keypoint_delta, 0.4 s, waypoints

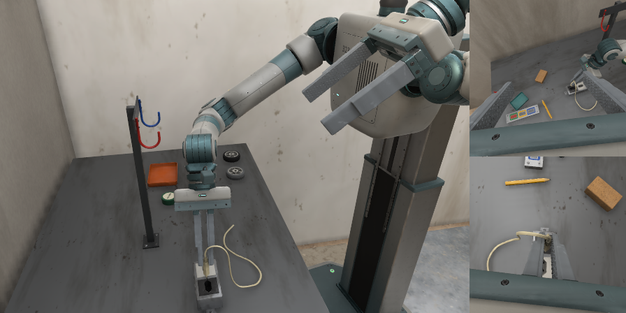R -70 600 599, 5 87 -50, -99 0 -11, 12. L 128 183 492, -75 66 -3, -1 3 100, 128. Camera 1528, 0 48 88, 100 0 0

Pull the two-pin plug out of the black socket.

R517390519426497493453496515 L500500500500500500500500500
